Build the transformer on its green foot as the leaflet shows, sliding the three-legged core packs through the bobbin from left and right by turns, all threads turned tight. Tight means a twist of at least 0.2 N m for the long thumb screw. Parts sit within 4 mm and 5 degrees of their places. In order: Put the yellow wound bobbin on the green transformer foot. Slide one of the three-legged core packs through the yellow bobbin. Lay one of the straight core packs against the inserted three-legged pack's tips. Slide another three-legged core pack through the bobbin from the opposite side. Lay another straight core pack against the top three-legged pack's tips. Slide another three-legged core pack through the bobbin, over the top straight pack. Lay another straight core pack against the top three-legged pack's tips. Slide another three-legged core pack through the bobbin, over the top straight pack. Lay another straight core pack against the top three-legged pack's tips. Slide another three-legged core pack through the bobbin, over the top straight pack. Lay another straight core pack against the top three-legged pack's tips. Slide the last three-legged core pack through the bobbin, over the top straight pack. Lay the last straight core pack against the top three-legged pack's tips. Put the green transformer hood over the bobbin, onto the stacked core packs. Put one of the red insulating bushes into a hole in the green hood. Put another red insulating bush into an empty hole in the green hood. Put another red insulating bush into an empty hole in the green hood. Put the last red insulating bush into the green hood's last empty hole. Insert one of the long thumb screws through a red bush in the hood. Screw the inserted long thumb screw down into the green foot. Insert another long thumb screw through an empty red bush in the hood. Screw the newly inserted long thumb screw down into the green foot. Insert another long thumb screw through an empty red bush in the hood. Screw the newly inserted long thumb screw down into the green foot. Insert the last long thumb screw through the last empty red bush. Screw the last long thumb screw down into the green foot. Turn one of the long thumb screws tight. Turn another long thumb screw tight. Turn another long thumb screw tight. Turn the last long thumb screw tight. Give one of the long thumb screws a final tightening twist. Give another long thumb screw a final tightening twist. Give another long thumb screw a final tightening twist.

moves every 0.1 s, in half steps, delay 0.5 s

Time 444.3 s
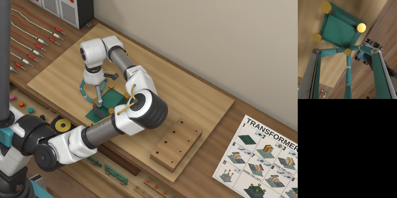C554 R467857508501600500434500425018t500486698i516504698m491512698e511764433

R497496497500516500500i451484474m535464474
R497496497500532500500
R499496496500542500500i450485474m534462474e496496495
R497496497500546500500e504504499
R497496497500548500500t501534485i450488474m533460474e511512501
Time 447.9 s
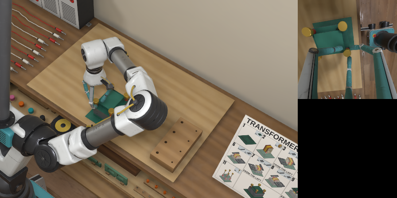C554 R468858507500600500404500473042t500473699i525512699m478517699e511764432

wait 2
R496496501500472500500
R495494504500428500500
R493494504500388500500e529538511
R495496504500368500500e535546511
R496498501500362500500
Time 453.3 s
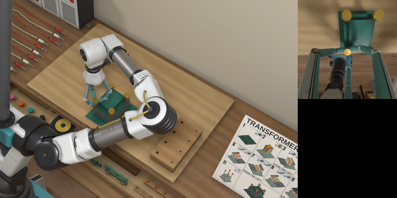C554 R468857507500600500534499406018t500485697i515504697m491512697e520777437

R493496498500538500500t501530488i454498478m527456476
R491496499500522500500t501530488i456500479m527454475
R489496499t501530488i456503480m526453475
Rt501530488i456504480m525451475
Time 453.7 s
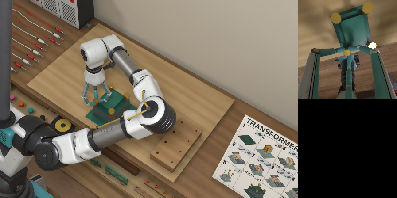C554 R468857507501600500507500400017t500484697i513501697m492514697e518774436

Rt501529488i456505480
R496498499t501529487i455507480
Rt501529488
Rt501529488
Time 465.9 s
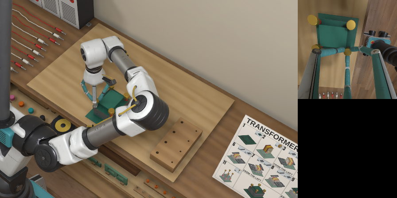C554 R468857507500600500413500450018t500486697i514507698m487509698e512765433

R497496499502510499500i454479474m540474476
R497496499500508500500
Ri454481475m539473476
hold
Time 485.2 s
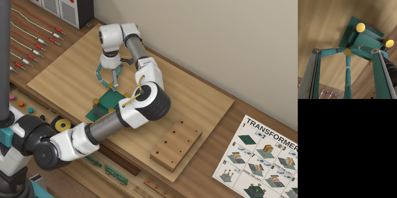C554 R482857528500600500433500426018t500485698i515505698m489510698e515771446

Rt500499500i501500500m499500500
Rt500499500i501501500m499501500
Rt500499500i501501500m499501500
Rt500498500i501501500m499501500
Rt500494500i505503500m494502500
Rt500490500i507506500m491503500
Rt500492501i506506500m491502500
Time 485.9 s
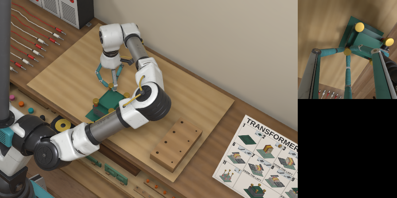C554 R482857528500600500433500426022t500483698i517506699m487511699e515771446

hold
R497498499500494500500
R497498499500462500500
R497498499500430500500i500501500e516526503
R498498501500436500500
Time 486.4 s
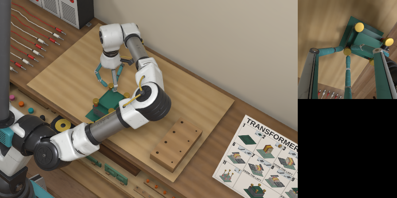C554 R482857527500600500433500426038t500474698i523511699m479514699e515771446

R498498501500462500500
hold
hold
hold
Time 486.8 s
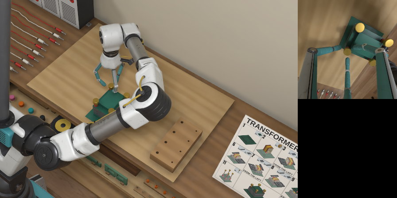C554 R482857527500600500442500419043t500472699i525513699m476515699e516773446

R491498503t500502500i499499500m501499500
R485496505t500507500i494497500m505496500
R485496505t500511500i491495500m509494500
Rt500511500i491495500m509495500
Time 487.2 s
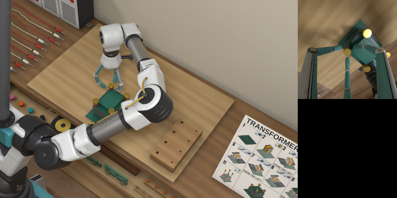C554 R482857527500600500462500407044t500472699i525514699m476515699e517774446

R496498499t500499500i499500500m500500501
Rt500505498i488494496m508496497
Rt500518492i472484488m523487489
Rt500531486i458476478m537478479
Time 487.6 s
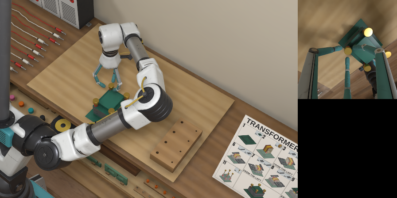C554 R481857528500600500462500407031t500479699i520511699m481511699e517774447

Rt500532485i455473475m534480480
Rt500527488i460475478m528484484
Rt500529487i456472475m532482482
hold
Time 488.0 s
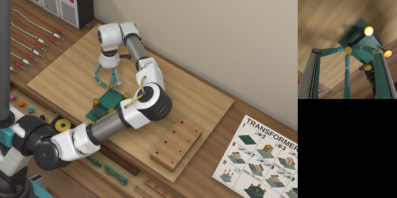C554 R481857528500600500462500407019t500485698i518511699m491506696e516774447

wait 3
R496496499500502500500
R496496499500514500500i456471474m532483482
R496496499500528500500
R496496499502536499500
R497496499502540499500e499498496
R497496499500540500500i455474475m530482483
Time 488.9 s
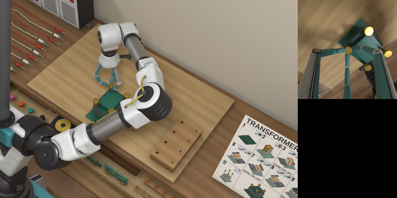C554 R481857528500600500462500407016t500486697i517511699m492505695e516774447

R497496499500540500500
R499496498500528500500i452478475m527481484
hold
Rt501529487i450480475m525479484
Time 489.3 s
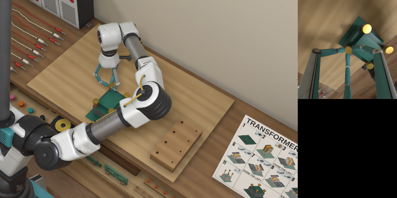C554 R481857528500600500448500414016t500486697i520509699m494506695e515772447

hold
hold
R497498499
Rt501529487i450481474m525479484
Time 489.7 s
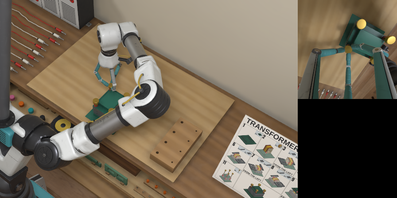C554 R480857529500600500432500426017t500486697i522506699m496507695e514771447

hold
Rt501529487m524478484
Rt501529487i450481474
Rt501529487
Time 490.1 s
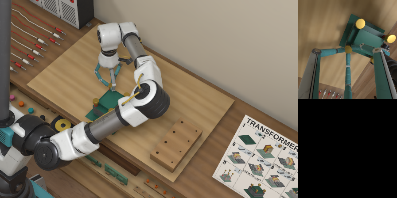C554 R481857529500600500432500427017t500486697i521507699m495506695e514771447

Rt501529487i450481474
Rt502529487m527482485
Rt502529487i450478473m527484485
Rt501515494i473488489m515492493
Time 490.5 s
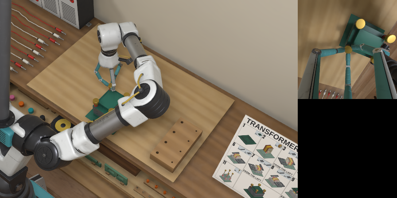C554 R481857529500600500432500427016t500486697i521508699m494505695e514771447

Rt500499500i500499500m501500500
Ri501500500m500501500
R496498499t500499500i501501500m499501500
Rt500499500i501501500m499501500
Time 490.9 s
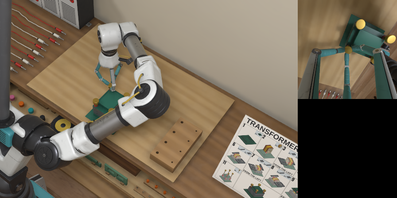C554 R481857529500600500432500427016t500486697i519510699m492502695e514771447

Rt500499500i501502500m498501500
Rt500492501i505504500m489507502
Rt500488502i504504500m488508503
Rt500491502i501502501m489508503
Rt500497501i498500500
R501496497500492500500i498500500m497502501
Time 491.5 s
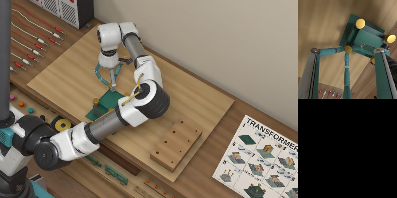C554 R481857529500600500432500427023t500482697i523511699m490504696e514771447

R506496494500478500500m498501500
R510496492500456500500m499501500
R506496494500434500500
R501496497500434500500e516524499
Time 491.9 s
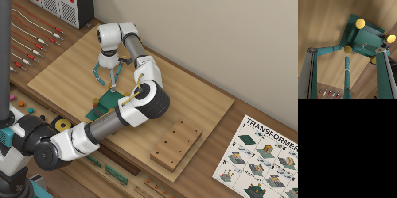C554 R481857529500600500432500427043t500472699i525514700m477513699e514771447

R497496499500456500500
hold
hold
hold
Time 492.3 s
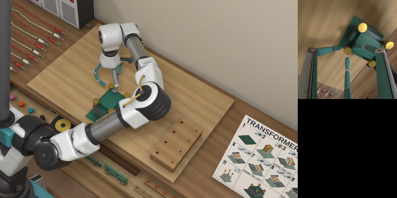C554 R482857528500600500449500414043t500472699i525514699m476514699e516773446

hold
Rt500504500i496498500m504498500
R498500501
Rt500504500i496498500
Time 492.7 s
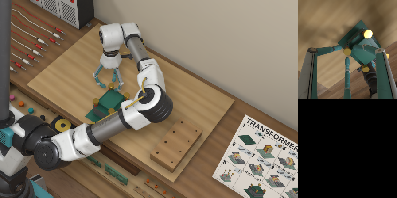C554 R482857527500600500467500406043t500472699i525514699m476514699e517774446

Rt500509498i489493497m511494497
Rt500501500i499499500m501499500
Rm498501501
Rt500502501i503502501m497502501
Rt500506501m499501501
Rt500501500i499499500m501499500
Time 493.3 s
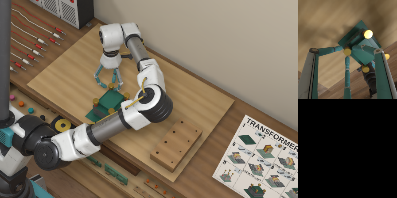C554 R482857528500600500467500406034t500477699i520512699m480512699e517774446

Rt500508497i486492496m514492496
Rt500521491i470483488m531482487
Rt500533485i458476477m542476477
Rt500534484i456475475m543475475
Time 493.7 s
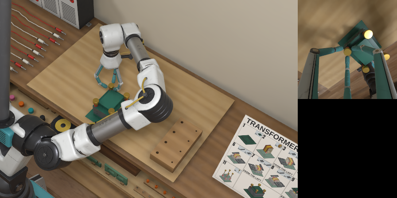C554 R482857528500600500467500406029t500481699i519511699m481511699e517774446

hold
Ri457474475
hold
Rt500532486
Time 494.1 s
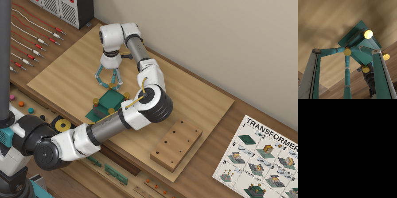C554 R482857528500600500467500406018t500485697i514508698m487508698e517774446

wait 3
R497496499499522498500
R497496499499564498500
R497496499502578499500e490484495
R497496499502558499500m539473476
Ri453479474m537470476
Ri451481474m534468477
hold
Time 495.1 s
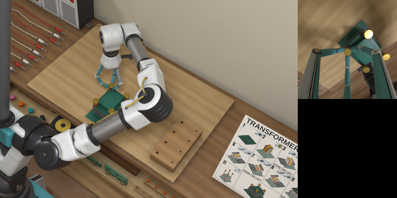C554 R482857528500600500460500408018t500485697i514508698m488508698e516773446

Ri451483474m533467477
Ri450484474m533466477
hold
Rt501532486i450485474m533464476
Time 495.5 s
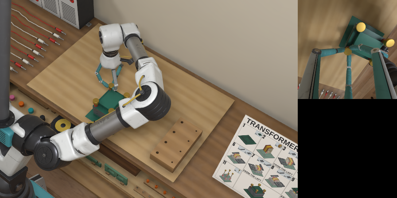C554 R482857528500600500434500425018t500485697i517503698m491512698e515771446

hold
Rt501532486i449485474m532463476
Rt500517494i474491490m519483491
Rt500501500i500499500m501500500
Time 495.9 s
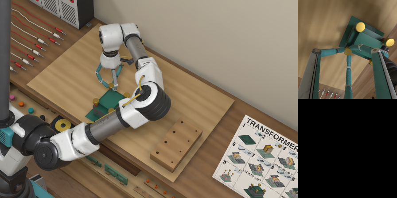C554 R482857528500600500434500425018t500485697i517504698m491511698e515771446

Rt500499500i501500500m500501500
Rt500499500i501501500m499500500
Rt500499500i501501500m499500500
Rt500498500i502501500m498500500
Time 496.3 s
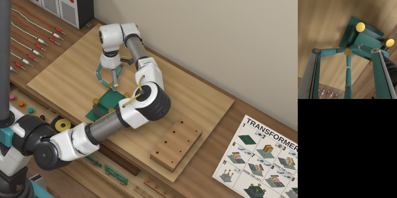C554 R482857528500600500434500425018t500485697i516504698m490511698e515771446

Rt500492500i504505500m491502500
Rt500491501i504506500m490501500
Rt500495501i502506500
Ri501503501m497499501
